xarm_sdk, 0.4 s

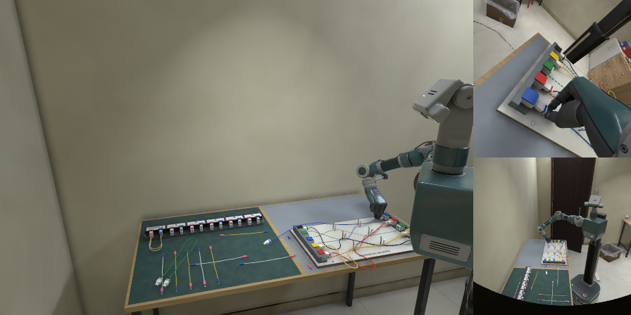R 269 -504 39, 1 2 -100, -74 67 1, 0, tips 15 41 125, 16 53 126, 6 43 67, -10 40 59, -21 40 54. Base. Camera 91 928 745, 55 -78 -29, -82 -57 -2
arm.set_servo_cartesian([269.3, -503.7, 39.1, 179.7, 1.5, -132.2])
arm.set_gripper_position(0)
arm.move_thumb(14.6, 40.8, 125.0)
arm.move_index(16.3, 52.8, 126.0)
arm.move_middle(6.4, 43.4, 66.6)
arm.move_ring(-9.6, 40.3, 59.1)
arm.move_little(-21.1, 39.8, 53.6)
base.move(0.0, 0.0, 0.0)

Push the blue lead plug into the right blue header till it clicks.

arm.set_servo_cartesian([259.2, -514.4, 37.1, 179.6, 0.5, -132.3])
arm.move_thumb(18.2, 71.3, 110.5)
arm.move_index(22.8, 21.3, 109.5)
arm.move_middle(6.5, 44.4, 63.1)
arm.move_ring(-9.8, 43.3, 55.6)
arm.move_little(-21.2, 41.2, 51.2)
base.move(-0.2, 0.0, -0.1)
